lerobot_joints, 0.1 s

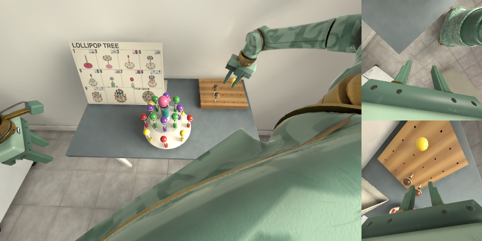R joints 89 82 -114 88 -95 64 -139, 393 -509 137, 11 18 -98, -83 -52 -19, 32. L joints 103 47 -111 111 116 -88 0, 432 219 233, 0 0 -100, -100 -2 0, 48. Torso joints 397. Base. Head -33 60. Camera 103 -37 638, 42 -28 -86, -55 -83 0
{"right_j1.pos": 89.5, "right_j2.pos": 81.9, "right_j3.pos": -113.9, "right_j4.pos": 88.5, "right_j5.pos": -95.5, "right_j6.pos": 63.7, "right_j7.pos": -139.4, "right_grip.pos": 29, "left_j1.pos": 102.9, "left_j2.pos": 47.3, "left_j3.pos": -111.2, "left_j4.pos": 111.0, "left_j5.pos": 115.9, "left_j6.pos": -87.8, "left_j7.pos": -0.5, "left_grip.pos": 44, "t1.pos": 397.2, "forward.pos": 0.0, "left.pos": 0.0, "turn_left.pos": 0.0, "pan.pos": -33.4, "tilt.pos": 59.6}

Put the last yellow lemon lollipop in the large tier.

{"right_j1.pos": 89.3, "right_j2.pos": 77.1, "right_j3.pos": -117.5, "right_j4.pos": 70.1, "right_j5.pos": -80.4, "right_j6.pos": 64.5, "right_j7.pos": -142.8, "right_grip.pos": 29, "left_j1.pos": 102.8, "left_j2.pos": 47.2, "left_j3.pos": -111.2, "left_j4.pos": 110.8, "left_j5.pos": 115.9, "left_j6.pos": -87.8, "left_j7.pos": -0.6, "left_grip.pos": 44, "t1.pos": 397.6, "forward.pos": 0.0, "left.pos": -0.1, "turn_left.pos": 0.0, "pan.pos": -33.2, "tilt.pos": 59.7}
